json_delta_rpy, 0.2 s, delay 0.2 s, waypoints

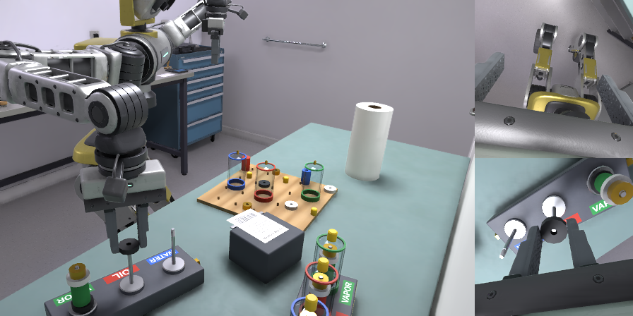R 163 -657 122, 0 0 -100, -92 -39 0, 30. L 254 115 287, 0 0 -100, 0 -100 0, 110. Base. Camera 311 -1145 476, 2 92 -39, 100 0 5

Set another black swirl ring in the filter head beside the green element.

{"right": {"position": {"x": 0.3, "y": -0.2, "z": -49.2}, "grip": 0.20}, "left": {"position": {"x": 0.3, "y": -0.2, "z": 0.0}}}
